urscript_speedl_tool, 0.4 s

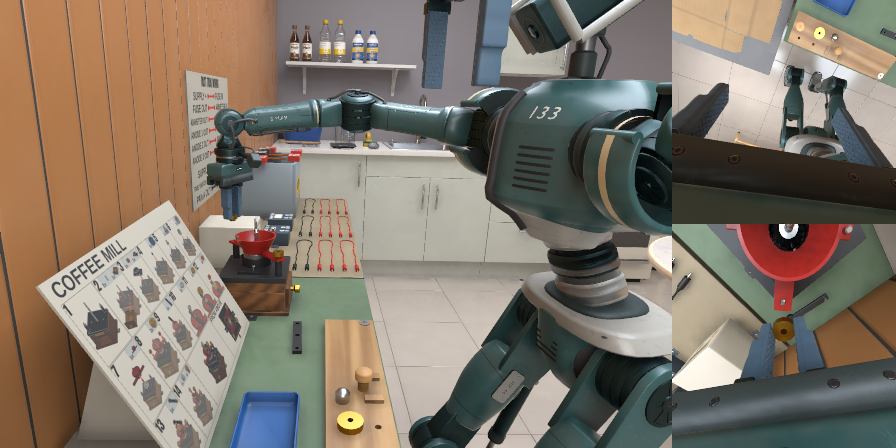R -237 268 1048, 0 100 0, -44 0 -90, 21. L 112 -25 451, 0 100 0, -16 0 99, 110. Base. Camera 1224, 1 26 96, 100 -3 0

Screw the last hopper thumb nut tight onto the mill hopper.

speedl(in_tool([-0.003, 0.001, 0.064, 0.00, 0.00, -0.01]), a=5) # right
rq_move(255) # right
speedl(in_tool([0.000, 0.000, 0.000, 0.00, 0.00, 0.00]), a=5) # left
rq_move(0) # left
set_base([0.000, 0.000, 0.000])
